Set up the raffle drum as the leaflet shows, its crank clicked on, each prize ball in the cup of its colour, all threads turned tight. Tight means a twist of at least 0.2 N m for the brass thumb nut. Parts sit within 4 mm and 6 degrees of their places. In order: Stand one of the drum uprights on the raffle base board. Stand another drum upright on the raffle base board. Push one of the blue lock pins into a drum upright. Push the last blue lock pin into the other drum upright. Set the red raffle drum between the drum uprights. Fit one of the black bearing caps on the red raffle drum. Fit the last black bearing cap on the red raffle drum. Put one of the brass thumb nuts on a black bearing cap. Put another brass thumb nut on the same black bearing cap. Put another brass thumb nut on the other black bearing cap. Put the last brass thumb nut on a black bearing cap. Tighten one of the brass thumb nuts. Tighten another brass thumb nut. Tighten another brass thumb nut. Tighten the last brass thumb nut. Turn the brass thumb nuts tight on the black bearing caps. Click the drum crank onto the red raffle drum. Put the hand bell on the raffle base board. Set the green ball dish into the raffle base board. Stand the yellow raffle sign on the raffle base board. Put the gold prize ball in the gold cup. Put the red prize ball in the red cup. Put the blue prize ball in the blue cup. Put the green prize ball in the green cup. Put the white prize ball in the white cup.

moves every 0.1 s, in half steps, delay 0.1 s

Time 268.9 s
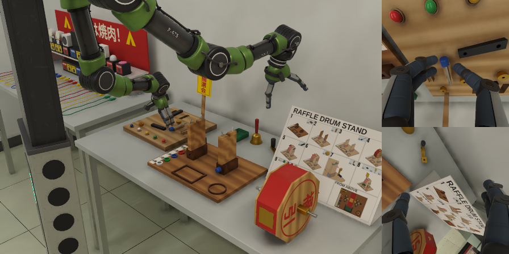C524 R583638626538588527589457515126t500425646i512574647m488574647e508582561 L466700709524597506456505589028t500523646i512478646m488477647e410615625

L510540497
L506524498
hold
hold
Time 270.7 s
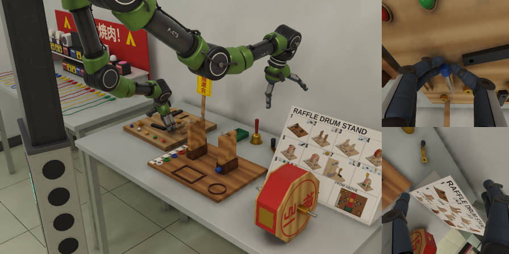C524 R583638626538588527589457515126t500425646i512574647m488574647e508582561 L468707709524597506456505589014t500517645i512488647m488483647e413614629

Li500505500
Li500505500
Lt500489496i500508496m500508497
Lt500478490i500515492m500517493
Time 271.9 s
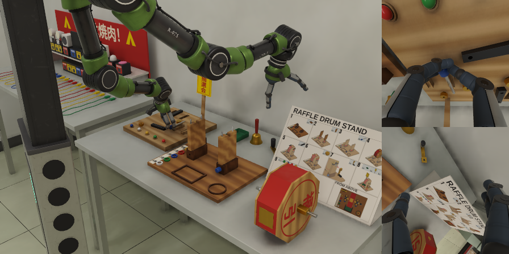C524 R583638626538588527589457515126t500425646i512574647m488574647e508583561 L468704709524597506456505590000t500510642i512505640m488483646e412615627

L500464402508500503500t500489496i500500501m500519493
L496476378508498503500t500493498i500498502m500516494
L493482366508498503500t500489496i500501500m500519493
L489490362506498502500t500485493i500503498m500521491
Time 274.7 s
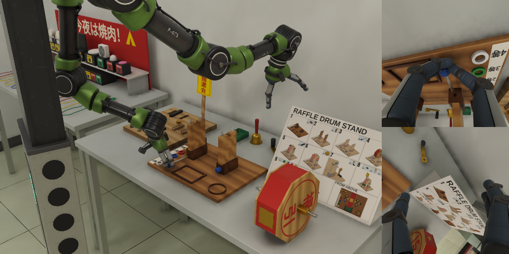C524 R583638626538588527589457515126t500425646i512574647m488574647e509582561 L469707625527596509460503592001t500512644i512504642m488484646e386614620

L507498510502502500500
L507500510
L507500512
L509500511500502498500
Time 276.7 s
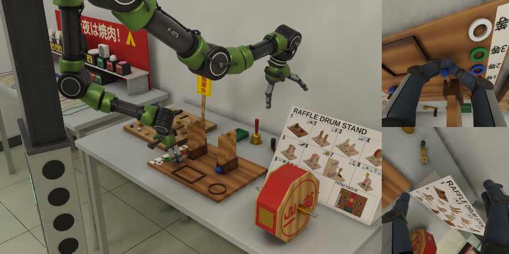C524 R583638626538588527589457515126t500425646i512574647m488574647e509582561 L478707634528596508462503592001t500512644i512504642m488484646e391615617

L509498509
L511498509
L511498509
L511498509
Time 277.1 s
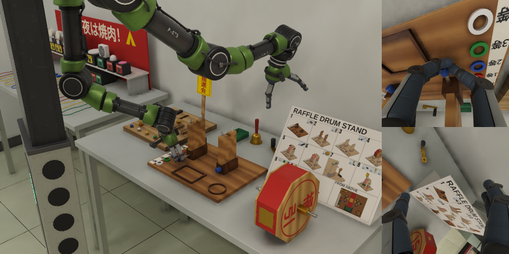C524 R583638626538588527589457515126t500425646i512574647m488574647e509582561 L480707636528596508462503592001t500512644i512504642m488484646e393615617

L509498509
L509500509
L509500509
L511498509m500518493
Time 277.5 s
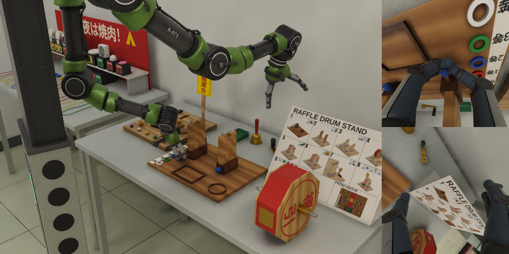C524 R583638626538588527589457515126t500425646i512574647m488574647e509582561 L481707638528596508462503592001t500512644i512504642m488484646e395615616

L511498509
L509498509
L509498509
L509498509
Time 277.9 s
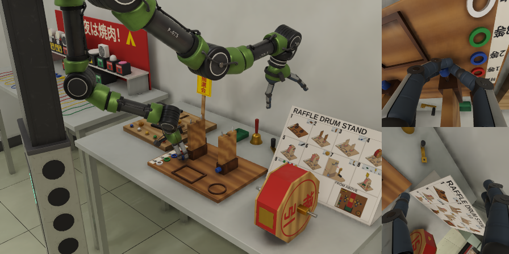C524 R583638626538588527589457515126t500425646i512574647m488574647e509582561 L483707640528596508462503592002t500513644i512504642m488484646e396616616

L511498509
L509500509
L509500509
L509500509
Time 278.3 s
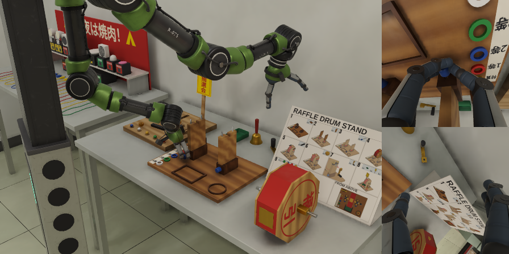C524 R583638626538588527589457515126t500425646i512574647m488574647e509582561 L485707641528596508462503592002t500513644i512504642m488484646e398616616

L511498509t500491497i500501500m500519492
L511498509t500488495i500503498m500521490
L511500509t500489496i500502499m500520491
L509500509t500492497i500499500m500517492
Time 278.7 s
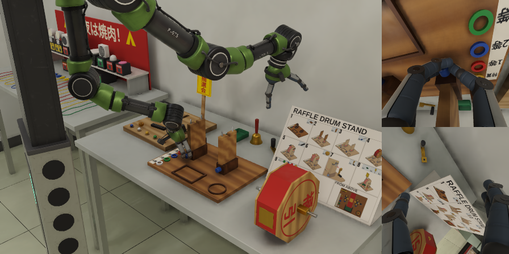C524 R583638626538588527589457515126t500425646i512574647m488574647e509582561 L487707643528596509462503592001t500513644i512504642m488484646e400616616

hold
Lt500490496i500501499m500520491
L498498498t500487495i500504498m500523490
hold
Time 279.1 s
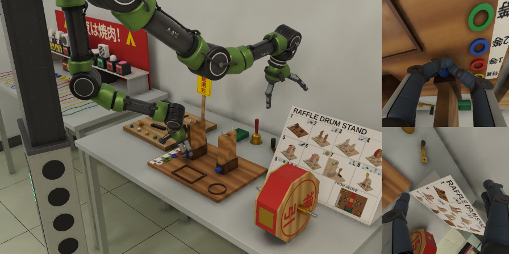C524 R583637626538588527589457515126t500425646i512574647m488574647e509582561 L488707644528596508462503592001t500512644i512504641m488484646e401616616

hold
hold
hold
hold
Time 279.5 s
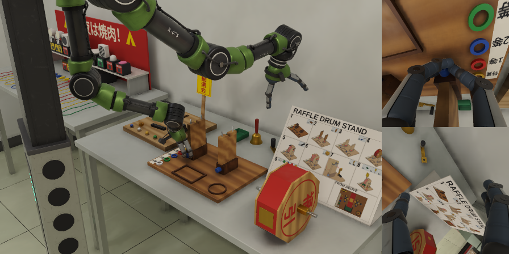C524 R583638626538588527589457515126t500425646i512574647m488574647e509582561 L488707644528596508462503592000t500512644i512505641m488484646e401616616

R501512478498486496500t500507500i500495500m500495500 Lt500493497i500502499m500513495
R505526458495468492500t500510500 Lt500499500i500501500m500501500
R509542427491448489500t500504500i500496500m500496500 Lt500501500i500498500m500499500
R510552409487434487500t500504500i500496500m500496500 L498496498t500503500i500497500m500498500
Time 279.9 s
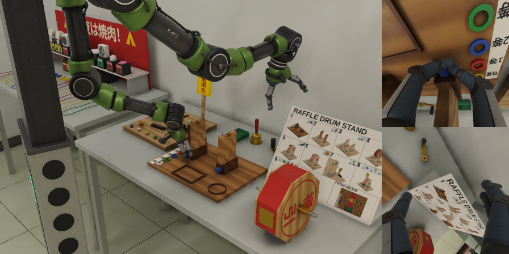C524 R584639624538588529587456521121t500431646i512569647m488569647e508584559 L488707644528596509462503592001t500513645i512505641m488483646e401616616

R509554391483424489500i500496500m500496500 L489482493t500504500i500496500m500497500
R505552385481420491500t500500499i500501500m500501500 L477462487t500506500i500489502m500495499
R498544380480418493500t500509501i500494501m500494501 L457440485502496500500t500506501i500483504m500496500
R492538378478418495500t500501500i500498500m500498500 L439424488504490498500t500503500i500483504m500499500
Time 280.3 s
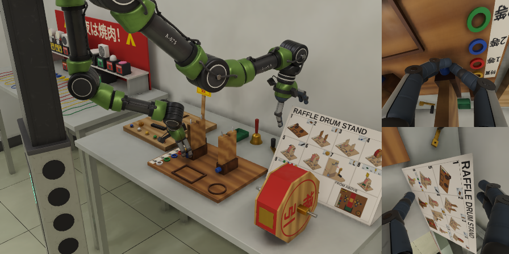C524 R586648608530588536568454556114t500434646i512566647m488566647e507589552 L486704643528596509462503592010t500517645i512500642m488479646e398616616

R486528377476418500500t500508502i500493501m500493501 L426424497504488496500t500502500i500487503m500503500
R482518377474418504500t500496499i500501499m500501499 L420432507504486494500i500492502m500503500
R480508377472420508500 L427444515504486494500
R478500379471420512500 L437454516504486496500
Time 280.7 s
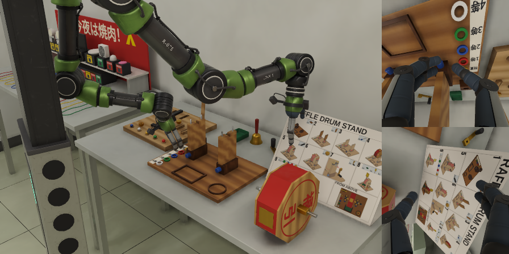C524 R584653588514592535533462586105t500440647i512561648m488561648e505594544 L476692642529595512457502590022t500520645i512483646m488480646e384614616

R476490381469422514500 L451464513502490496500
R474484383467422516500 L461474511502492498500
R472476386467422518500 L474484506
R473472390467424520500
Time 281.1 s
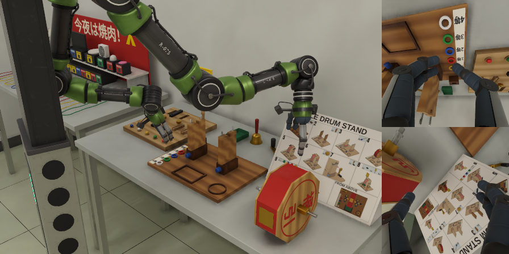C524 R581653568495598521493478597112t500435645i512564647m488564647e503598539 L467686644530594515451502587023t500521645i512481646m488480646e375612614

R475470397467428520500 L494496500
R478472407467432520500
R483474419471442518500
R486476435475450516500
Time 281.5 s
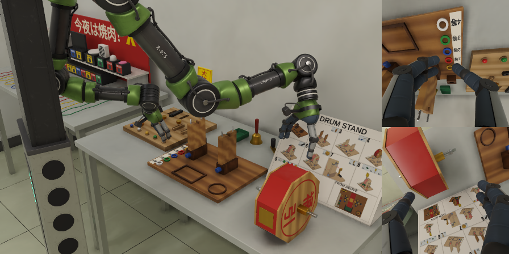C524 R577649550480598498454493589112t500435645i512564647m488564647e499600536 L465685645530594516450501587023t500521645i512481646m488480646e373611614

R489482449479462511500
R492486462485470509500
R495492478490482505500
hold
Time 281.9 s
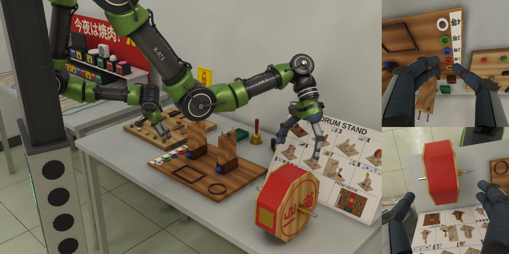C524 R575645540475595479434499575112t500435645i512564647m488564647e497602534 L465685645530594516450501587023t500521645i512481646m488480646e373611614

R498498496
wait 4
R496498500
hold
R496496500
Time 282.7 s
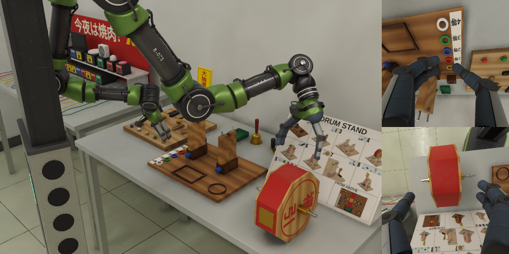C524 R575645538475594477431500573112t500435645i512564647m488564647e496603534 L465685645530594516450501587023t500521645i512481646m488480646e373611614

hold
hold
hold
R494516494t500504500i500496500m500496500
R489534491t500505500i500495500m500495500
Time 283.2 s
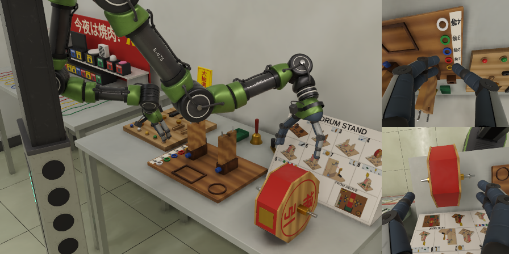C524 R575645538475594477431500573112t500435645i512564647m488564647e496603534 L465685645530594516450501587023t500521645i512481646m488480646e373611614

R483556485t500505500i500495500m500495500
R479568481t500501500i500499500m500499500
R477574479t500510501i500492501m500492501
R479572479t500502500i500498500m500498500
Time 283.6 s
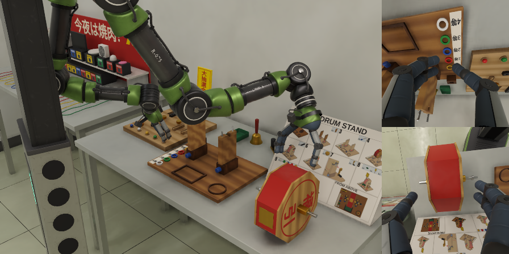C524 R573652536475594477431500573102t500440645i512559647m488559647e493605533 L465685645530594516450501587023t500521645i512481646m488480646e373611614

R481564481t500510501i500493501m500493501
R483554485t500497499i500501499m500501499
R487542489
R489532491
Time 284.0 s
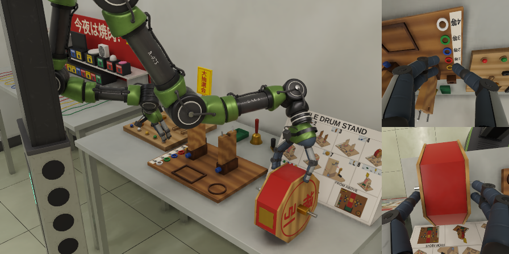C524 R570664533475594477431500573090t500447646i512554647m488554647e490606531 L465685645530594516450501587023t500521645i512481646m488480646e373611614

R492520495t500498500i500502500m500502500
hold
hold
hold
